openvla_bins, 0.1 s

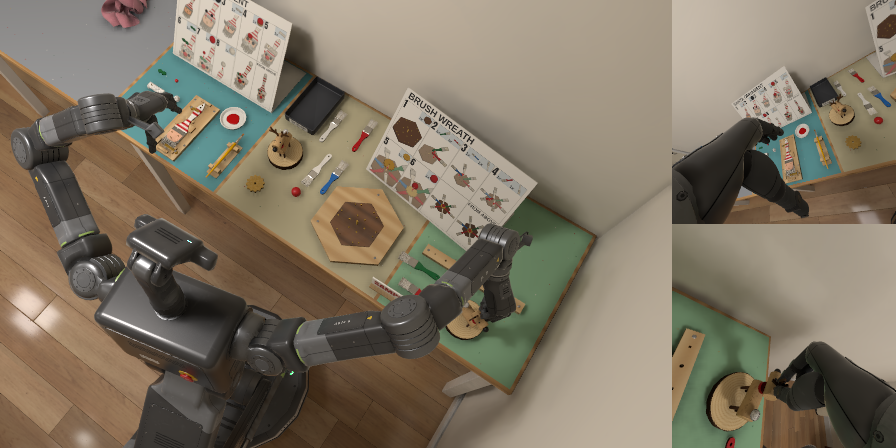R 370 215 1283, -27 49 83, 48 82 -33, 0, tips 15 39 125, 16 54 126, 7 44 66, -10 42 59, -21 41 53. L -404 -225 1223, 0 37 93, -37 86 -35, 96, tips 15 12 123, 21 -106 124, 4 -106 125, -13 -107 122, -28 -104 102. Base. Camera 1419, 0 -38 -93

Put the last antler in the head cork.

128 128 128 128 128 128 0 128 128 128 128 128 128 128 128 128 128 128 128 128 128 128 128 128 128 128 128 128 255 128 128 128 128 128 128 128 128 128 128 128 128 128 128 128 128 128 128
